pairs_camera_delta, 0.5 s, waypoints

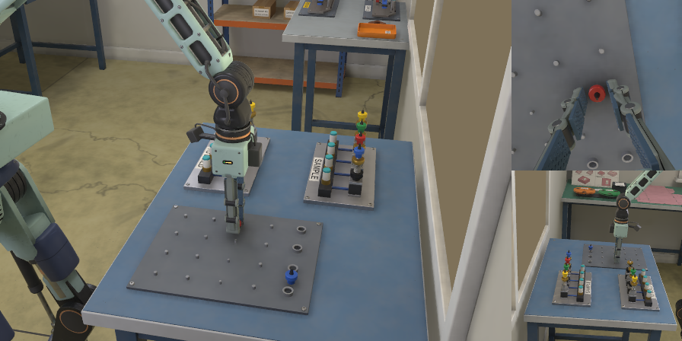R -40 92 1117, 0 86 51, 19 -50 84, 31. Base. Camera 673, 0 -86 -51

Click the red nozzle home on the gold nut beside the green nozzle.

position x=+0 y=+0 z=+0 rotation rx=+0.0 ry=+0.5 rz=+0.1 grip=-31 | base forward=+0 left=+0 turn_left=+0.0
